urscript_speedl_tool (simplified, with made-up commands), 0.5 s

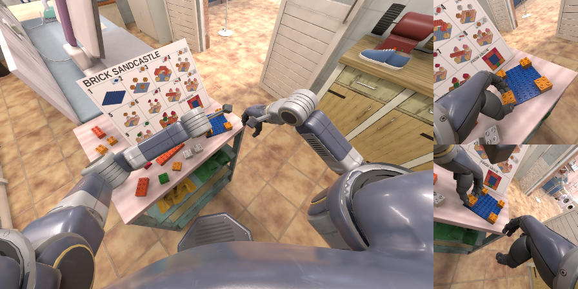R 133 456 366, -2 100 1, -39 -2 92, 48, tips 15 15 124, 24 78 125, 7 79 125, -10 41 66, -21 39 60. L -40 499 392, 22 97 10, 39 0 -92, 25, tips 16 -27 124, 24 -67 125, 7 -67 125, -10 -42 56, -22 -42 51. Base. Camera 1388, 0 84 54, 100 0 0

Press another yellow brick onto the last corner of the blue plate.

right: speedl(in_tool([0.000, 0.000, 0.000, 0.00, 0.00, 0.00]), a=5)
right: rq_move(127)
right: set_thumb([0.000, 0.000, 0.000])
right: set_index([0.000, 0.000, 0.000])
right: set_middle([0.000, 0.000, 0.000])
right: set_ring([0.000, 0.000, 0.000])
right: set_little([0.000, 0.000, 0.000])
left: speedl(in_tool([0.000, -0.001, 0.015, -0.01, 0.01, 0.00]), a=5)
left: rq_move(228)
left: set_thumb([0.000, 0.000, 0.000])
left: set_index([0.000, 0.000, 0.000])
left: set_middle([0.000, 0.000, 0.000])
left: set_ring([0.000, 0.000, 0.000])
left: set_little([0.000, 0.000, 0.000])
set_base([0.000, 0.000, 0.000])
